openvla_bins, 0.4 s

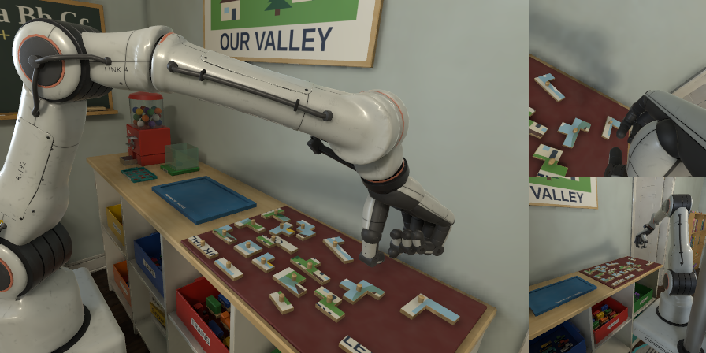R 220 154 578, -6 94 34, 86 -12 49, 8, tips 24 45 154, 25 88 157, 9 62 105, -14 57 93, -31 55 85. Base. Camera 479, 5 -94 -33

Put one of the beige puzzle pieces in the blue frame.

125 145 120 129 108 121 15 128 128 128 128 128 128 128 128 128 128 128 128 128 128 128 128 128 128
